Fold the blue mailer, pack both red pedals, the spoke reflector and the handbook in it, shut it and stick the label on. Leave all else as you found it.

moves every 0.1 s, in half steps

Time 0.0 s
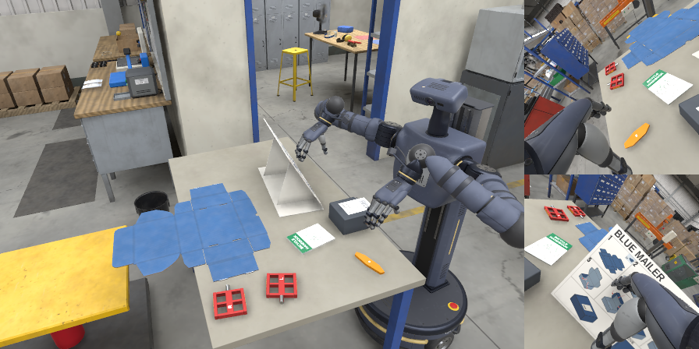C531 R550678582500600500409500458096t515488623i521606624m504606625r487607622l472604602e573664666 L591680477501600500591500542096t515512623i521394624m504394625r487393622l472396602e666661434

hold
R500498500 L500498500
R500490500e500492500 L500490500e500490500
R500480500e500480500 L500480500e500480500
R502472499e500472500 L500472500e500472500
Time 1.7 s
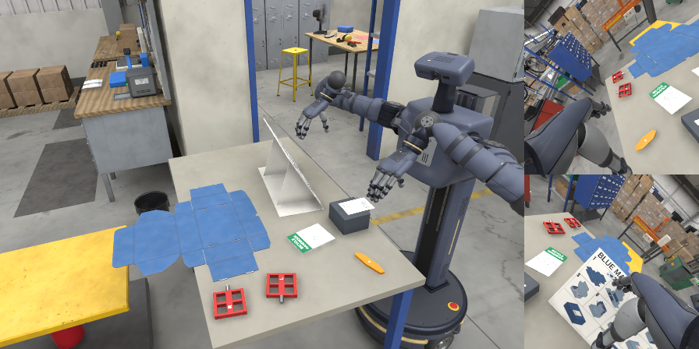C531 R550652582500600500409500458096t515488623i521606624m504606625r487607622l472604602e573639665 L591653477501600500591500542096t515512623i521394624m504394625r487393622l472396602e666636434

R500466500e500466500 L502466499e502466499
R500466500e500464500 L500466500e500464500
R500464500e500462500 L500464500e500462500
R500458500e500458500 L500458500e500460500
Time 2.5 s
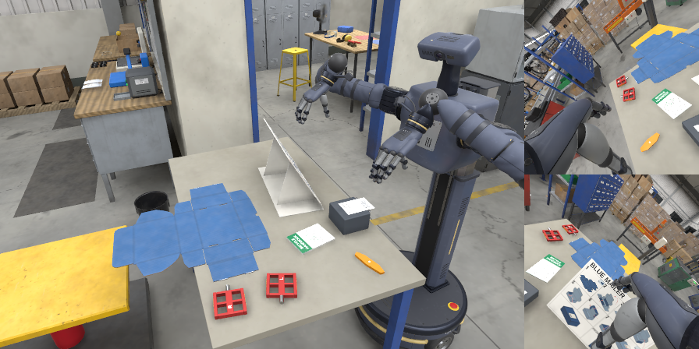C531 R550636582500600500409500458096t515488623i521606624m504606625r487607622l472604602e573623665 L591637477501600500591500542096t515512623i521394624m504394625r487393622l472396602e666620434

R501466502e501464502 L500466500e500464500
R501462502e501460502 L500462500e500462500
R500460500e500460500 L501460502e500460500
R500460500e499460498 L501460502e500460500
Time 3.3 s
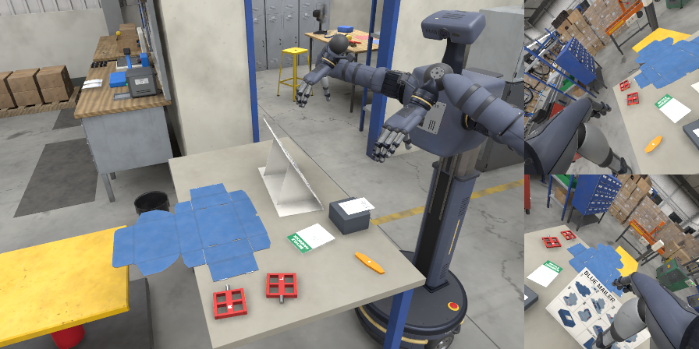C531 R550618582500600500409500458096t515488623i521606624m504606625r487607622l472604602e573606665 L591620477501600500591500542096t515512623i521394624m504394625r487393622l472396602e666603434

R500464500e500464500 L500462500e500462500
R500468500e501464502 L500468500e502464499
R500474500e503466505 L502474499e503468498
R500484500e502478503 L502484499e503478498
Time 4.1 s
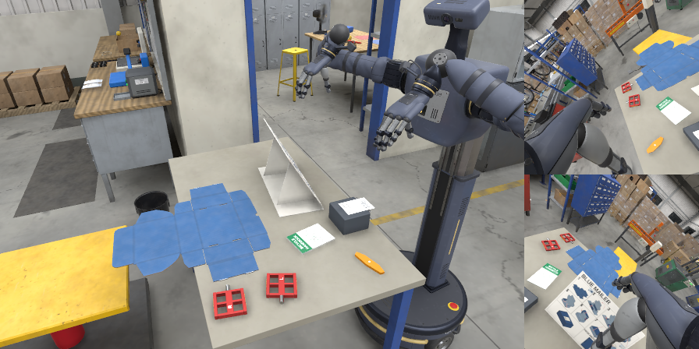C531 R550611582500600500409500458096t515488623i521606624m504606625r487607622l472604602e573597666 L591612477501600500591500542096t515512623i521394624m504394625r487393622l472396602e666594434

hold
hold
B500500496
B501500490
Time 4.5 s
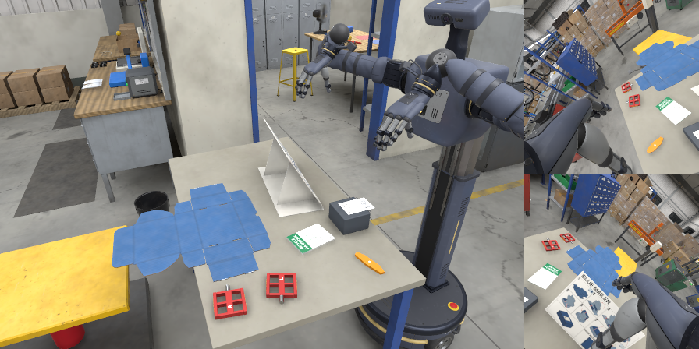C531 R550611582500600500409500458096t515488623i521606624m504606625r487607622l472604602e573597666 L591612477501600500591500542096t515512623i521394624m504394625r487393622l472396602e666594434

B502500481
B503500472
R498500504 B503500464
L498500504 B504500457
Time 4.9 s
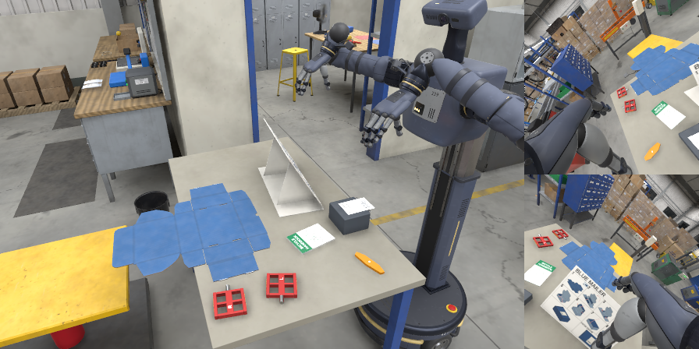C531 R550611591500600500406500465096t515488623i521606624m504606625r487607622l472604602e580597673 L583612484501600500594500535096t515512623i521394624m504394625r487393622l472396602e654594435

B505500450
R501500502 B506500443
B506500437
L498498501 B507500432
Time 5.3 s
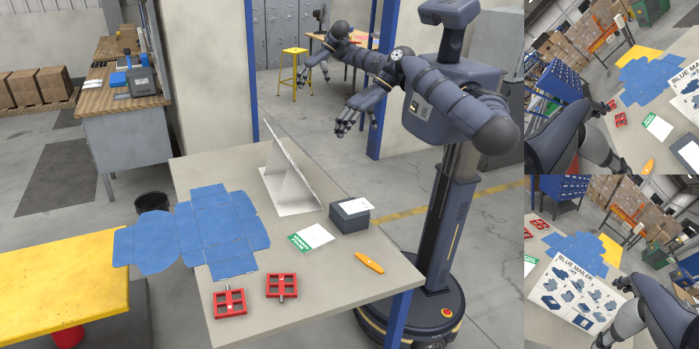C531 R553611611500600500402500481096t515488623i521606624m504606625r487607622l472604602e596597687 L567612500501600500598500519096t515512623i521394624m504394625r487393622l472396602e630594439

L499498503 B507500428
R502500503 B507499424
B508499420
B508499418
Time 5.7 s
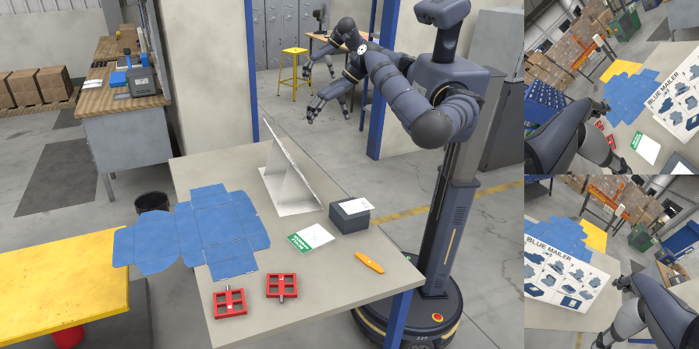C531 R563611637500600500400500504096t515488623i521606624m504606625r487607622l472604602e621597702 L551612526500600500600500496096t515512623i521394624m504394625r487393622l472396602e598594453

B508499417
B508499416
B509499416
B508499417
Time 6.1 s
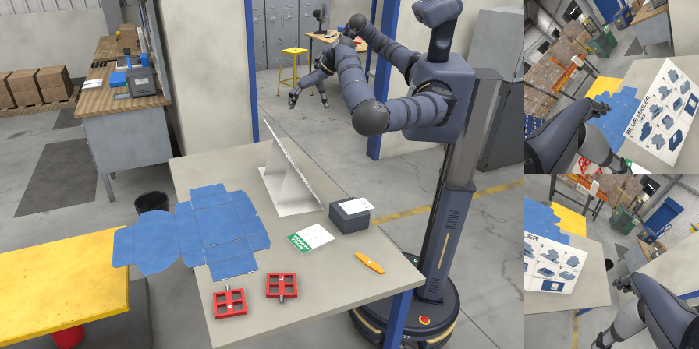C531 R579611663500600500404500529096t515488623i521606624m504606625r487607622l472604602e652597711 L540612557500600499596499471096t515512623i521394624m504394625r487393622l472396602e567594475

B508499419
B508499422
B507499425
B506499429
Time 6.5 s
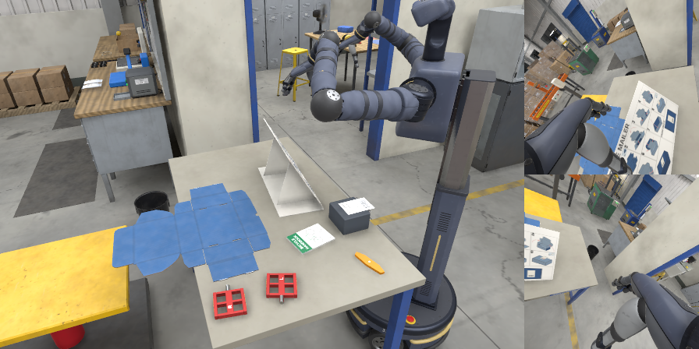C531 R600611682500600500414500550096t515488623i521606624m504606625r487607622l472604602e682597712 L537612589500600499586499450096t515512623i521394624m504394625r487393622l472396602e545594503

B506499434
B506499440
R499498498 B506500447
B505500454
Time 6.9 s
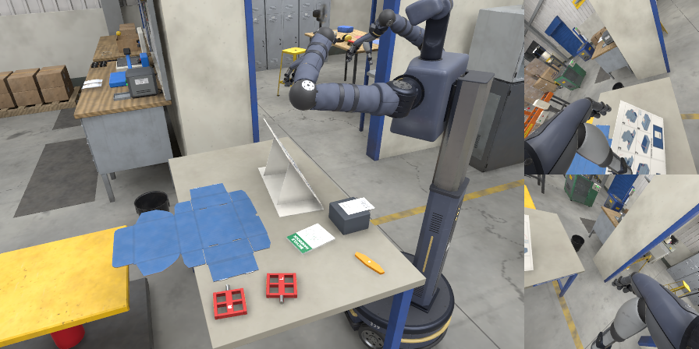C531 R619611694500600500424500565096t515488623i521606624m504606625r487607622l472604602e705597707 L541612613500600499576500435096t515512623i521394624m504394625r487393622l472396602e532594527

B504500460
R499500498 L499500496 B503500467
B502500475
R499500498 B501500484
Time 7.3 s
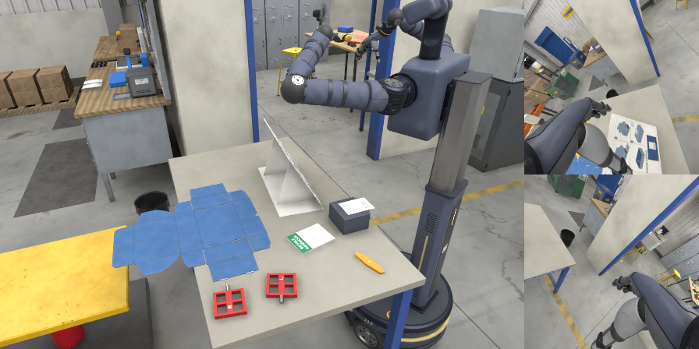C531 R630611699500600500431500573096t515488623i521606624m504606625r487607622l472604602e717597703 L544612626500600499569500427096t515512623i521394624m504394625r487393622l472396602e527594541

B500500492
L498500497 B502500501
B507500510
R497500499 B512500520
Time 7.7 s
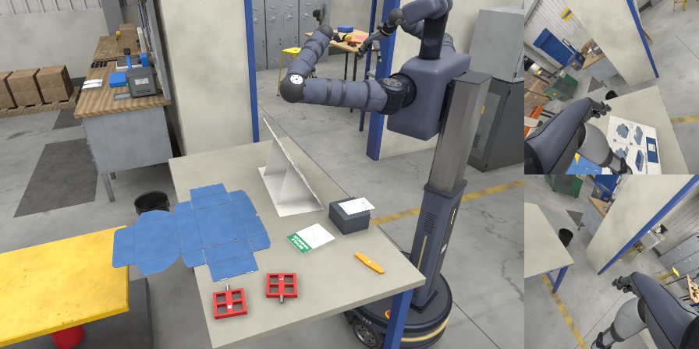C531 R631611699500600500432500573096t515488623i521606624m504606625r487607622l472604602e717597704 L544612627500600499568500427096t515512623i521394624m504394625r487393622l472396602e526594542

B518500530
R492502503 L494502502 B524501539
B529501547
R494500499 B534501554
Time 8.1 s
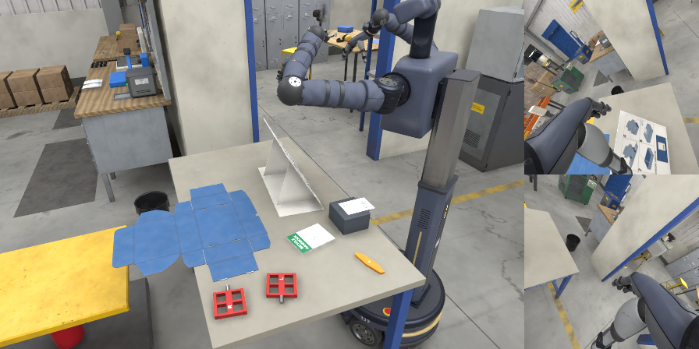C531 R610611702500600500424500565096t515488623i521606624m504606625r487607622l472604602e695597716 L532612621500600499576500435096t515512623i521394624m504394625r487393622l472396602e523594535

B539502560
R497500499 B543503567
B546503572
R494500499 L496502498 B548503575
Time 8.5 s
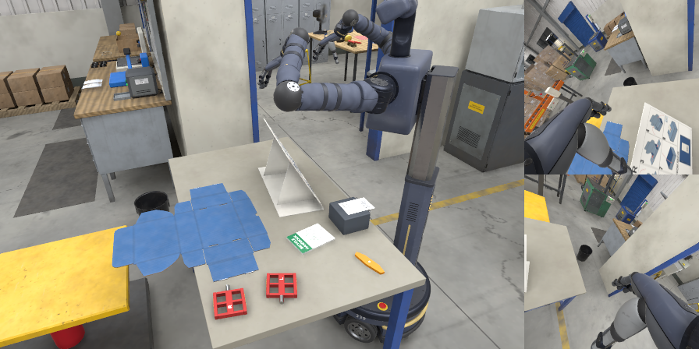C531 R573611702500600500413500549096t515488623i521606624m504606625r487607622l472604602e654597732 L512612608500600499587500451096t515512623i521394624m504394625r487393622l472396602e520594521

B551504579
L499500496 B553504582
B554504583
B554504583
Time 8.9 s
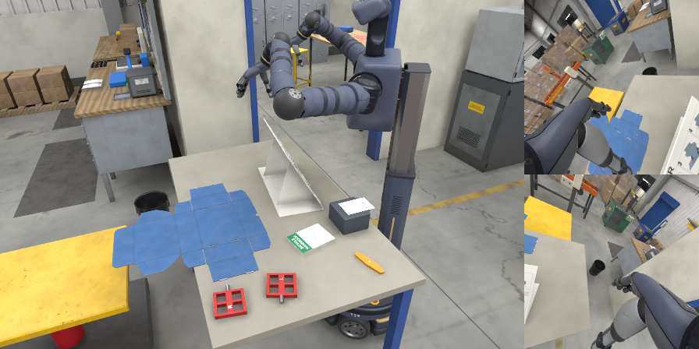C531 R528611692500600500404500527096t515488623i521606624m504606625r487607622l472604602e599597741 L491612586500600499596500473096t515512623i521394624m504394625r487393622l472396602e520594503

B553505583
B552505581
B550504576
B548504571
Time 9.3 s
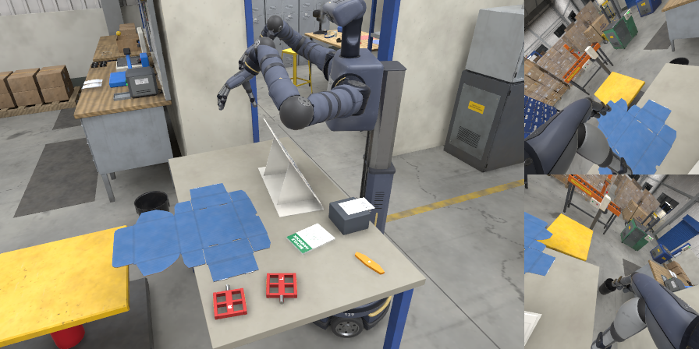C531 R486611671500600500400500503096t515488623i521606624m504606625r487607622l472604602e544597736 L476612558501600500600499497096t515512623i521394624m504394625r487393622l472396602e525594486

B545504568
B542503563
B538503555
B533502549
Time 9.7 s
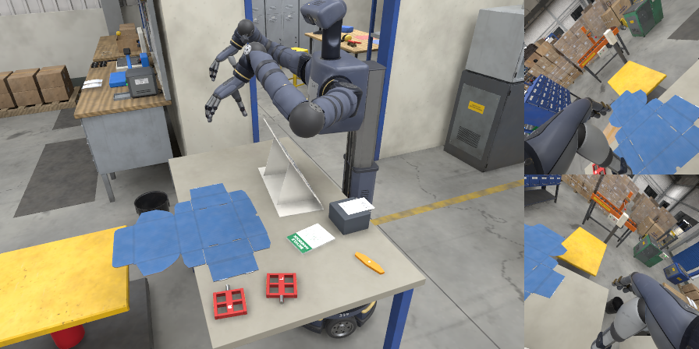C531 R457611647500600500401500483096t515488623i521606624m504606625r487607622l472604602e501597722 L469612535501600500599499517096t515512623i521394624m504394625r487393622l472396602e531594473

B527502541
R507498503 L504498502 B522502532
B517501525
L503498505 B511501516
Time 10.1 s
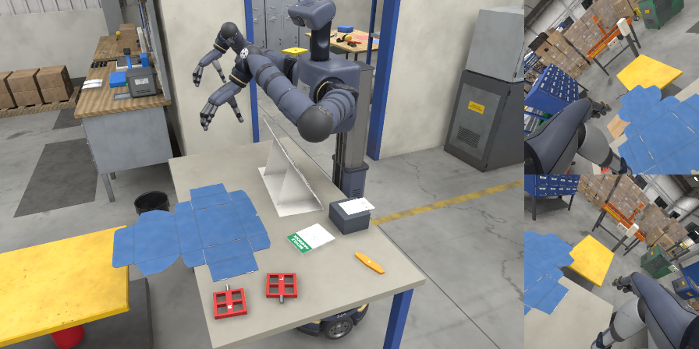C531 R443611632500600500404500473096t515488623i521606624m504606625r487607622l472604602e479597711 L467612522501600500596499527096t515512623i521394624m504394625r487393622l472396602e535594467

R503500505 L501498504
hold
R505498504 L505498504
hold
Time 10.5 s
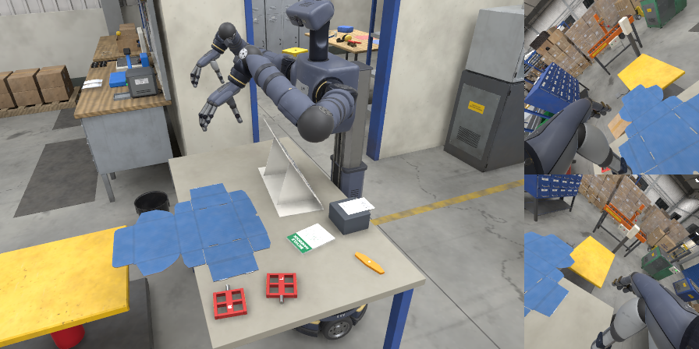C531 R443611631500600500404500472096t515488623i521606624m504606625r487607622l472604602e477597710 L467612521501600500596500528096t515512623i521394624m504394625r487393622l472396602e535594467

hold
hold
hold
hold
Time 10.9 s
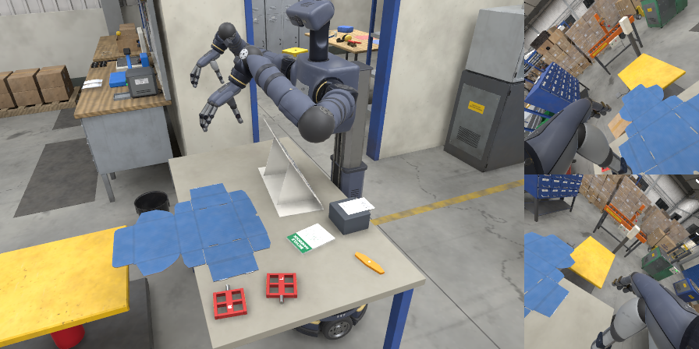C531 R442611630500600500404500472096t515488623i521606624m504606625r487607622l472604602e477597710 L467612521501600500596499528096t515512623i521394624m504394625r487393622l472396602e535594467

hold
Rt502501500i500501499 B500500500
Rt527518502i501506497m500506499r500502499
Rt554548492i503523488m500519496r499511496l498503498
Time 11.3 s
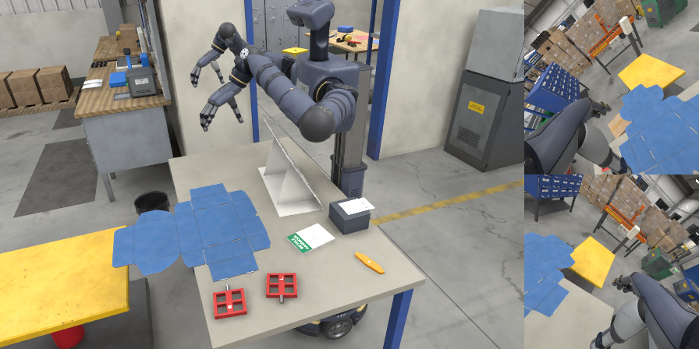C531 R442611630500600500404500472096t522492624i521607623m504608625r487607621l472604602e477597710 L468612521501600500596500528096t515512623i521394624m504394625r487393622l472396602e535594467

Rt556576473i504530481m500534487r497525488l495507495
Rt525588455i504527480m500534484r496528483l491514489
Rt489572458m501526482r497519487l490516486
Rm501512489r498510492l493511489
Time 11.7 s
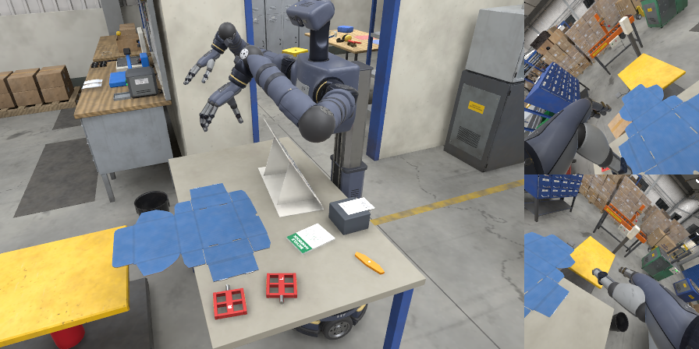C531 R442611630500600500404500472042t574586584i526640602m504647609r484636606l464616593e477597710 L468612521501600500596500528096t515512623i521394624m504394625r487393622l472396602e535594467

Rt488515490m500506493r499508493
Rt492506497i500501499r499507493l499501499
R500516493500496500500t495502500l499503497
R495554474498482501500t495501501l499504495
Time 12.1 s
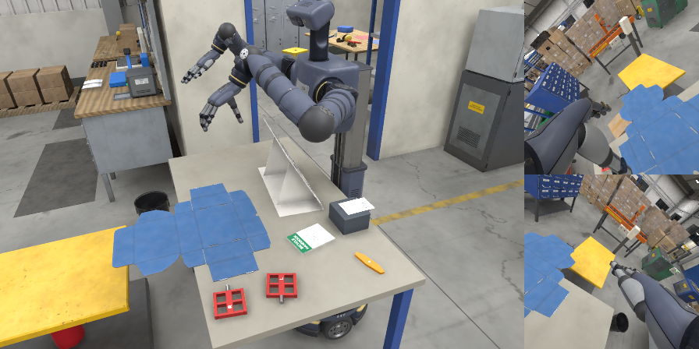C531 R442612630500600500404500471029t557604574i526641600m504653602r483645598l461620589e477597710 L467612521501600500596500528096t515512623i521394624m504394625r487393622l472396602e535594467

R492586458497472502500t498500500i500501499
R491600453497468502500
R493600452495468503500
R493600452495468503500i500501499
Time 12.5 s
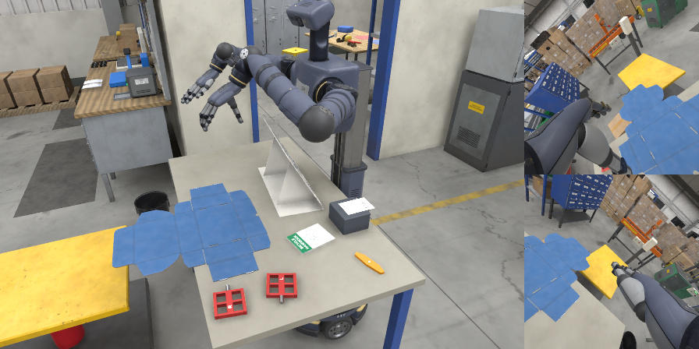C531 R440632620499600498413498450029t555604574i526642599m504653602r482645597l460621588e477606710 L467612521501600500596500528096t515512623i521394624m504394625r487393622l472396602e535594467

R495598453495468503500t500501500
R495600453495468503500e493536490
R493600452495468503500i501500499e489534483
R493600452495468503500
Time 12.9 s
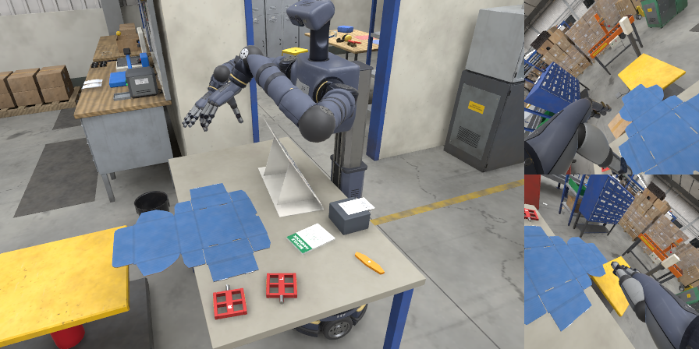C531 R439653610498600494428495431029t556604574i526642599m504653602r482645597l460621588e475614708 L468612521500600500596500528096t515512623i521394624m504394625r487393622l472396602e535594467

R493600452495468503500t501499500i500500499
R493600452495468503500i500499500
R493600452496468505500t500499500i500503496
R493600452496468505500t499500500
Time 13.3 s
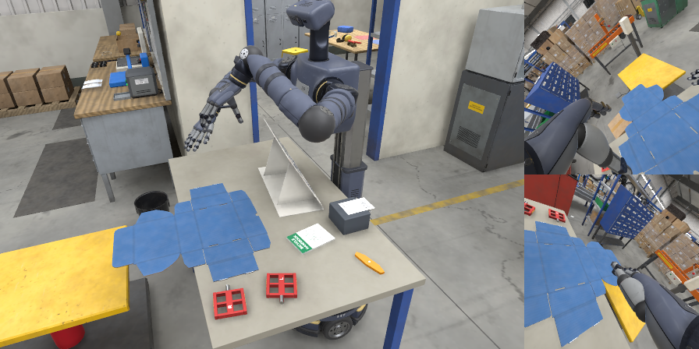C531 R438674599498600491446491416027t556603574i526639603m504653602r482645597l460621588e471624702 L467612521501600500596500528096t515512623i521394624m504394625r487393622l472396602e535594467

R491600453495468503500t500501500e480538458
R491600453497468502500t499501500e477532453
R491600453495468503500t500501500
R493600452495468503500
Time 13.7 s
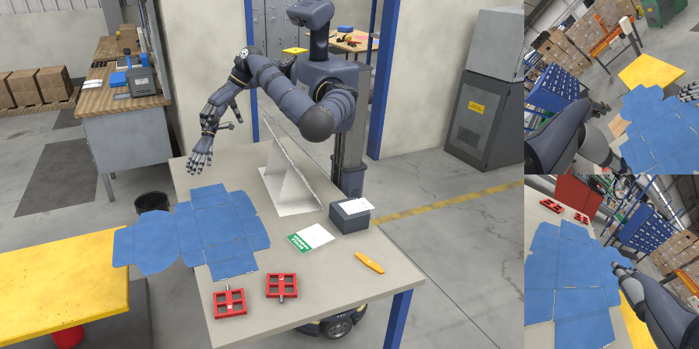C531 R436695589499599488468488406027t555604574i526640601m504653602r482645597l460621588e467632692 L467612521501600500596500528096t515512623i521394624m504394625r487393622l472396602e535594467

R493600452496468505500
R491596453496468505500t500500501
R493594457497472502500
R494586466497476502500
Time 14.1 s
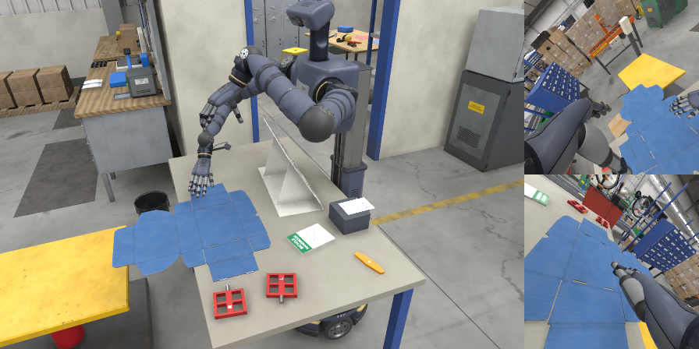C531 R434716579500599486490486402028t556604574i526640601m504653602r482645597l460621588e464643677 L467612521501600500596500528096t515512623i521394624m504394625r487393622l472396602e535594467

R496578476498482504500
R497568488
R499560496
R500556500498500501500
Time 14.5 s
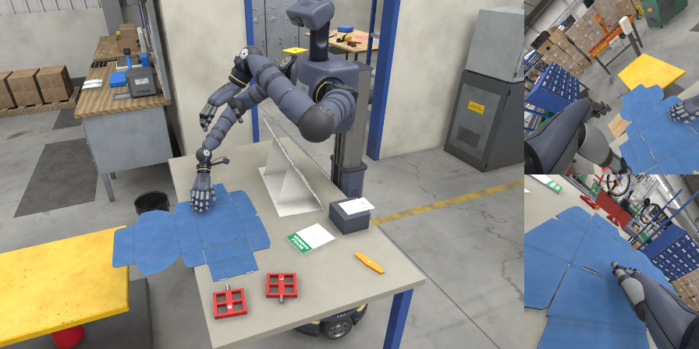C531 R434730575500599485498485401028t556604575i526640601m504653602r482645597l460621588e468654668 L467612521501600500596500528096t515512623i521394624m504394625r487393622l472396602e535594467

R500546500
R502534503i500497503m500499502
Ri500497504m500496505
Ri500498501m500496505r500497504
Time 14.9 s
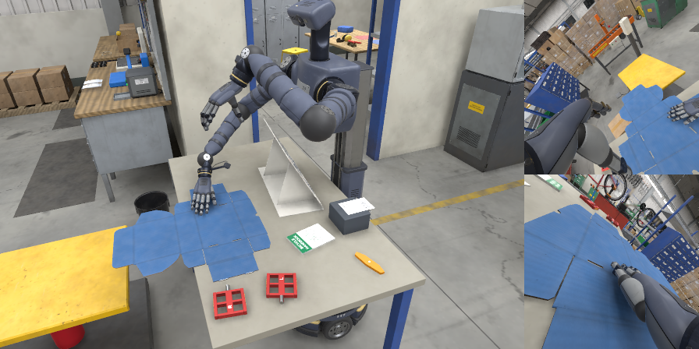C531 R434735575499598479498479402033t556604575i526645595m504657597r482647595l460621588e471659666 L468612521500600499596500528096t515512623i521394624m504394625r487393622l472396602e535594467

Ri500496503m500495506
R503518512i500496503r500496505
R503518534i500495504r500497504e491484515
R502518558i501495504m501494508r501496504
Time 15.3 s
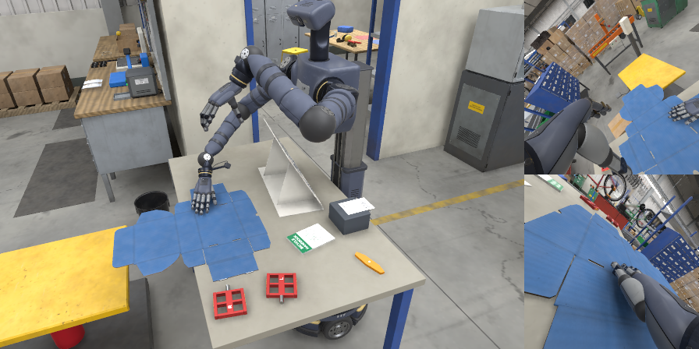C531 R434736577499598479498479402033t556604575i526646594m504658596r482648594l460621588e472658669 L468612520500600500596500528096t515512623i521394624m504394625r487393622l472396602e535594467

R502518573i501496503
R503518574i501497502m501492510l500501499
R503518574i501496503m500491511r500494507l500501498
R502516573i501495504m500490512r500494507
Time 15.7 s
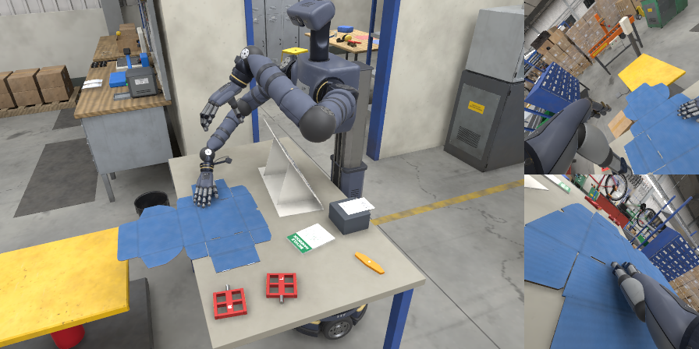C531 R434736590498598480499480402034t556604575i527646592m505659595r483648593l460622587e474657679 L468612521500600500596500528096t515512623i521394624m504394625r487393622l472396602e535594467

R504518572i500495505m500489513l500502497
R504518572i500495506m500489513r500493508l500502497
R505518573i500495506m500488514e506482534
R504518564i500495507m500487515r500493508l499502497e503482527
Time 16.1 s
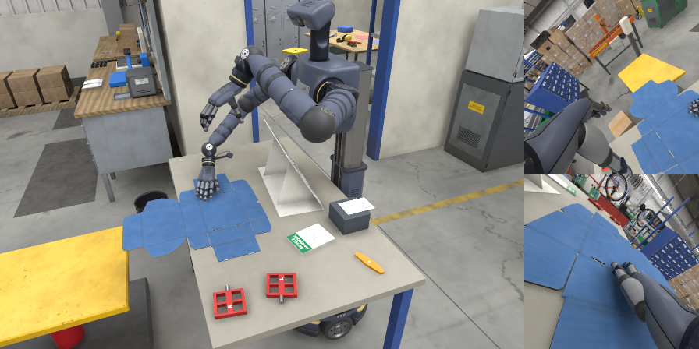C531 R435736603498598480499480402032t556604575i527644593m504658597r482647595l461621588e478655688 L468612520500600500596500528096t515512623i521394624m504394625r487393622l472396602e535594467

R503518541i500495507m500486515r500493508l499502497e499490513
R503520519i499495507r500492509
Rm500486515r500492509
Ri499495507m500485515
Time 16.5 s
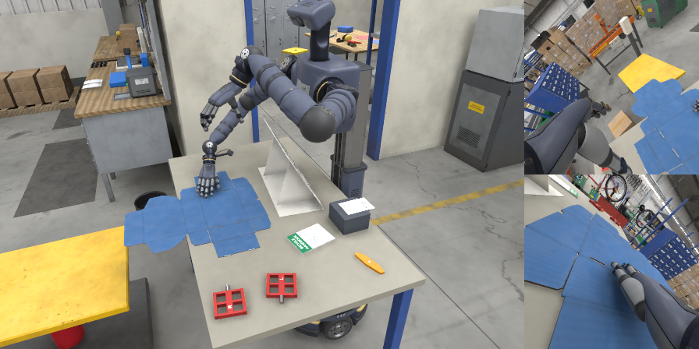C531 R435735606498598479499479402031t556604575i527644596m504656599r482645597l461621588e479654690 L468612520500600500596500528096t515512623i521394624m504394625r487393622l472396602e535594467

R502516511i499494507m500484515r500492508
R501502504m500484515
R502486499i500496505m501484515
R502470499m501485513
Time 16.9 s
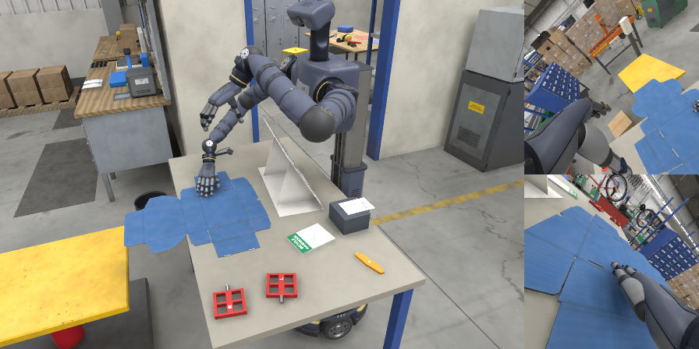C531 R435733605499598480499480402026t556604575i526640601m504650605r482640602l460621588e478653691 L468612521500600500596500528096t515512623i521394624m504394625r487393622l472396602e535594467

R499452503i500501499m501488510r501498502
R501434504i500503496m500492507r500505495
R500418507i500504495m500507494r500507494
R500410512m500512491r500506494e490444533
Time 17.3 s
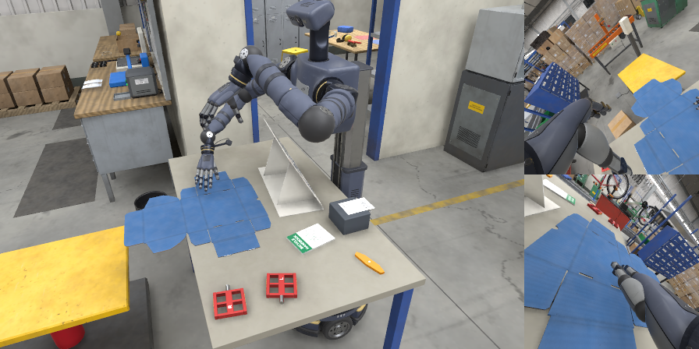C531 R435720607499599484498484401022t556604575i527642598m505640615r482643600l460621588e476644696 L467612521501600500596500528096t515512623i521394624m504394625r487393622l472396602e535594467

R500422512m500513488
R502458506m500507492
R501488502m500501498r500499500
Rm500499500r500499500
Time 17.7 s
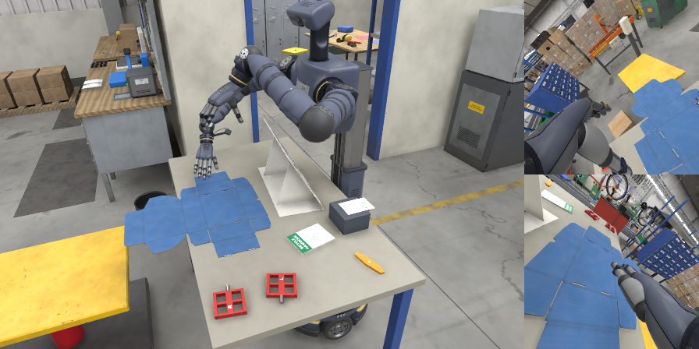C531 R435709608499599484498484401028t556604575i527643597m505650606r483642602l460621588e475638700 L468612521501600500596500528096t515512623i521394624m504394625r487393622l472396602e535594467

Rm500503496r500503496
Rm500505494
Li499500500m500513500r500505501
Li497500500m500539491r500528499l501515506
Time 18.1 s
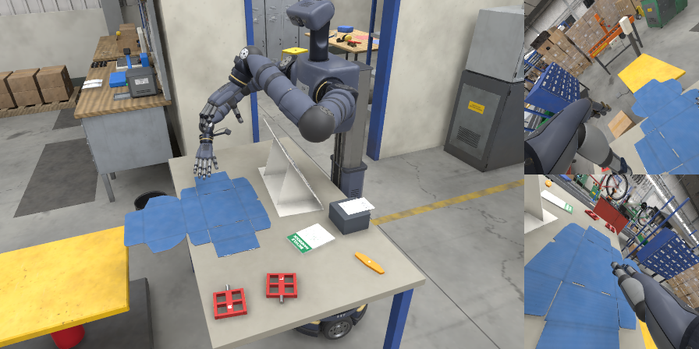C531 R435709608500599484498484401028t556604575i527643597m505651606r483641602l460621588e475638700 L467612521501600500596500528096t515512623i521394624m504397625r488394622l472396602e535594467

Li495500500m501556468r501560477l505546502
Rm500499500 Li495500500m502546454r502558452l507563477
Lm502523460r504533448l506547454
Rm500499500 Lr502508468l504518458
